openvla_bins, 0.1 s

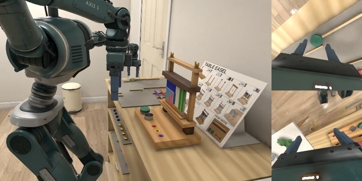R -60 -3 663, -4 94 33, 0 -33 94, 110. L -22 -120 1645, -3 94 33, 87 19 -46, 63. Base. Camera 483, 4 -94 -33

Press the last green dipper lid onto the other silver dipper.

128 128 128 128 128 128 255 127 135 130 128 128 128 146 128 128 128
